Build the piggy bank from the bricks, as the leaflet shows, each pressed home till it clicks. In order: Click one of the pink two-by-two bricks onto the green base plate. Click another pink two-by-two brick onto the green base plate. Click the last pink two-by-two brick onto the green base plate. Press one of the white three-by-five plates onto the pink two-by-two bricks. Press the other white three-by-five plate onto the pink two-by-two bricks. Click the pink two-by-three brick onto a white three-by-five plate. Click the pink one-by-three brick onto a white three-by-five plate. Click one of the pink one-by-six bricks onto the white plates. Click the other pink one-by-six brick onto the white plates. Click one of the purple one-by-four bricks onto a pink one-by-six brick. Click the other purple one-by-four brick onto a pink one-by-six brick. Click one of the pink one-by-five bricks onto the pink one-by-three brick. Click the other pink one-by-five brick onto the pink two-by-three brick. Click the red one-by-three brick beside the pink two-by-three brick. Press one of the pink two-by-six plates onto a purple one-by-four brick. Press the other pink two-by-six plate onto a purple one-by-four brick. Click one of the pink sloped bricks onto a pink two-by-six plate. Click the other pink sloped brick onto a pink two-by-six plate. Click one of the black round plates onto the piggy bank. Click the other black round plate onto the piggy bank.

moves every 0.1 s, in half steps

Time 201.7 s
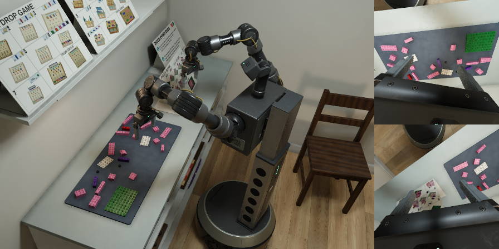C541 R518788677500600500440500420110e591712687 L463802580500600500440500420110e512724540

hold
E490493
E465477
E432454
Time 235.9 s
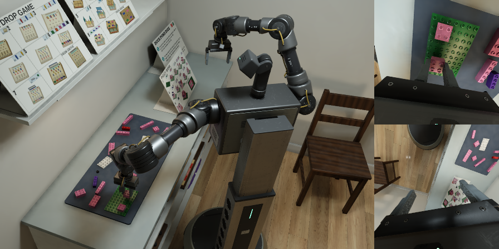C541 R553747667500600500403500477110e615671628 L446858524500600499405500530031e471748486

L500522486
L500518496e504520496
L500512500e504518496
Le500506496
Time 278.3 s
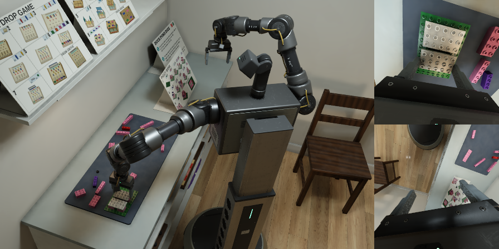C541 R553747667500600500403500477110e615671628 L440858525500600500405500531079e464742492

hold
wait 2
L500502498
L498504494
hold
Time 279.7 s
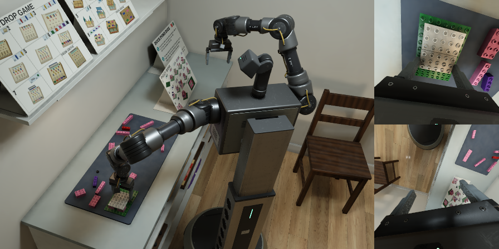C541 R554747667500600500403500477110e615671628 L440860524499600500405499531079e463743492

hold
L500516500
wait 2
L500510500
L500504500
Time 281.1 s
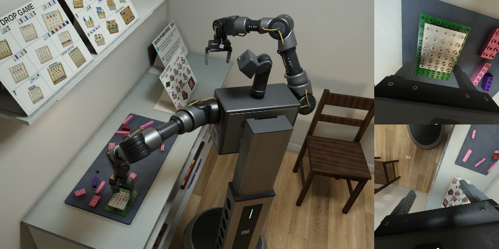C541 R553747667500600500403500477110e615671628 L440859524500600500405500531088e463742492

L492476502500504500500
L482474501500508500489
L464482503502514500500
L450494504500520500472
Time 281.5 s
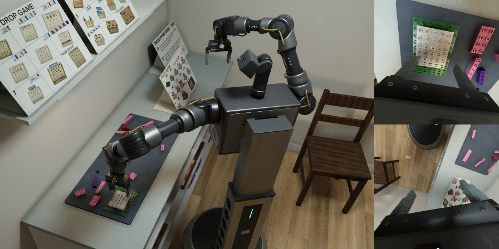C541 R553747667500600500403500477110e615671628 L435855524500600500407500538080e463739493

L432502506500526500500e469508529
L418504505500532500473e463512537
L406504507500538500500
L402504507500540500500
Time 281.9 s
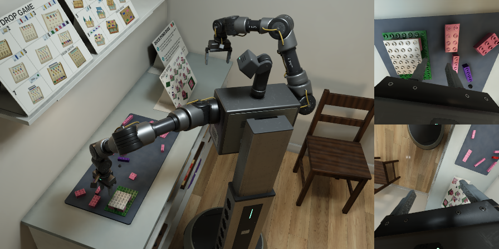C541 R553747667500600500403500477110e615671628 L417855526501600500419501559046e455741501

L400504506500540502500
L400502506500540502500
L406502505500538502500
L416502505500534502500
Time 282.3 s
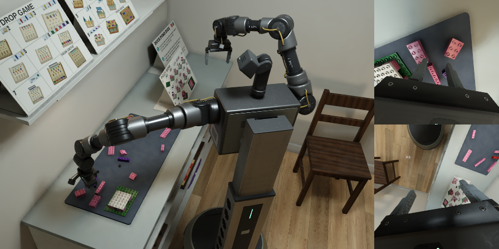C541 R553747667500600500403500477110e615671628 L397856527501600501439500579046e444744515

L434504504498526502500
L448506504498520502500
L464510503500514500500
L478514501500508500500
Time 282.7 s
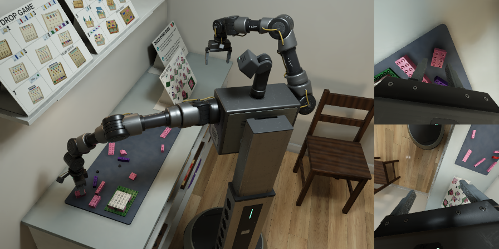C541 R553747667500600500403500477110e615671628 L387858528501600500450500587046e439749526

L490512500500504502500
L498508498
hold
hold
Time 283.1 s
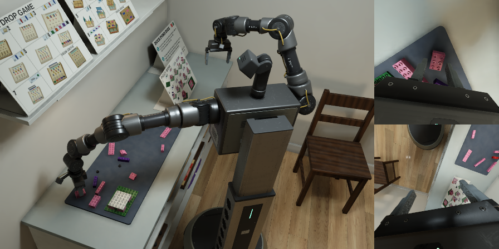C541 R553747667500600500403500477110e615671628 L386859527500600500451500587046e438750528

hold
hold
L500514500
L500524500
L500526502
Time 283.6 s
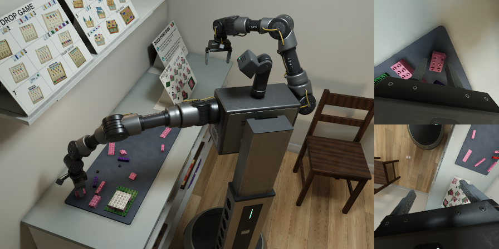C541 R553747667500600500403500477110e615671628 L386862528500600500451500587046e438752530

L500518500
L500510500
L500502498500498500500
hold
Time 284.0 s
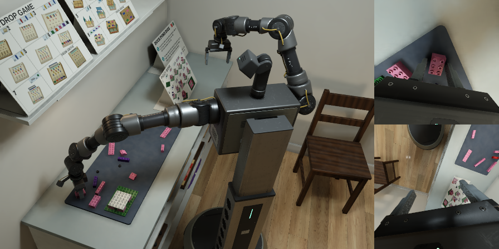C541 R553747667500600500403500477110e615671628 L386865528500600500451500587046e437753531

L502500500500500500460
L502500500500500500460
L500500500500500500460
L500500500500500500469
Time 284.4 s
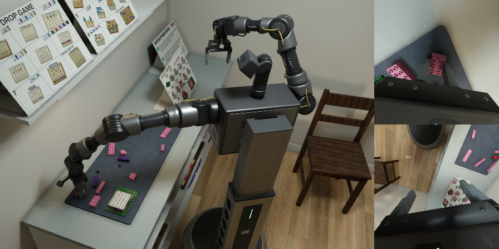C541 R553747667500600500403500477110e615671628 L386865528500600500450500587031e437753531

L500498500
L502486500
L502474500
L508462498500502500500
